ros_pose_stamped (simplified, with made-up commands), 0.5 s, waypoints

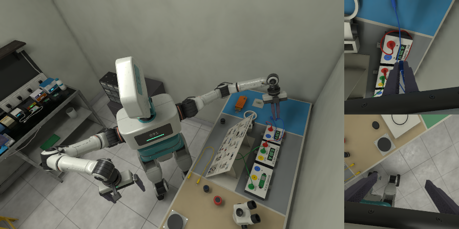R 394 -197 378, 0 0 -100, 0 -100 0, 128. L 191 766 176, 42 0 -91, 40 90 18, 11. Base. Camera 789 44 1229, -66 8 -74, 31 93 -18
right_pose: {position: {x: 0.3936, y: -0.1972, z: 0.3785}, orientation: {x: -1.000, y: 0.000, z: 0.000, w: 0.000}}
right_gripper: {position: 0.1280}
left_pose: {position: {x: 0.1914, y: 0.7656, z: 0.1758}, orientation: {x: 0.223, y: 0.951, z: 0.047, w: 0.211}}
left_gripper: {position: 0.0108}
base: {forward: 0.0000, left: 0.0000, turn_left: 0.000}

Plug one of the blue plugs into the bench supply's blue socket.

right_pose: {position: {x: 0.3939, y: -0.1971, z: 0.3783}, orientation: {x: -1.000, y: 0.000, z: 0.000, w: 0.000}}
left_pose: {position: {x: 0.2163, y: 0.7115, z: 0.1040}, orientation: {x: -0.079, y: 0.919, z: 0.046, w: 0.383}}
left_gripper: {position: 0.0000}
